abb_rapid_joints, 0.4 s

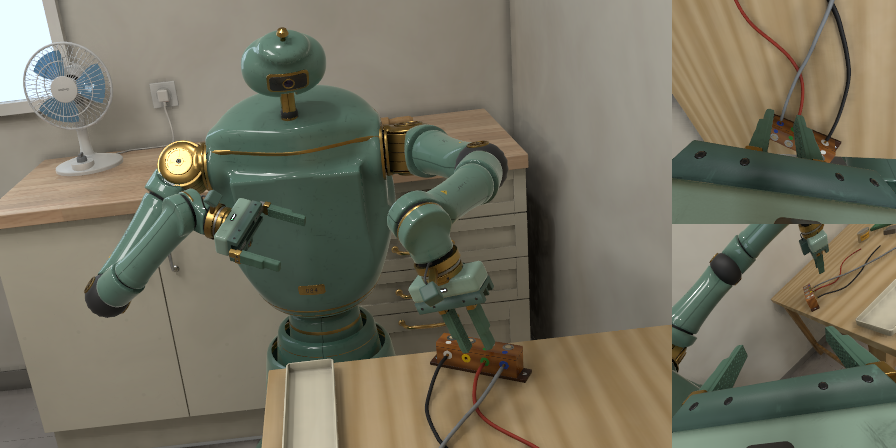R joints 52 34 -35 145 -134 68 9, 410 2 174, 26 93 -27, 87 -34 -36, 110. L joints 114 27 -96 57 120 -122 45, 686 312 96, 5 34 -94, -43 -84 -33, 29. Torso joints 174. Camera 1763 229 708, -93 -9 -35, -6 99 -11
T_ROB_R: MoveAbsJ [51.6,34.4,-34.7,144.6,-133.9,68.0,8.9], vmax, fine, tool0;
T_ROB_R: g_MoveTo 110.0;
T_ROB_L: MoveAbsJ [113.9,27.4,-95.7,57.5,120.0,-122.2,44.5], vmax, fine, tool0;
T_ROB_L: g_MoveTo 28.8;
Set_torso [173.5];

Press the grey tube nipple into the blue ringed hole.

T_ROB_R: MoveAbsJ [51.6,34.3,-34.8,144.6,-133.9,68.1,8.9], vmax, fine, tool0;
T_ROB_L: MoveAbsJ [109.6,21.5,-99.9,45.0,125.3,-130.2,45.0], vmax, fine, tool0;
T_ROB_L: g_MoveTo 16.8;
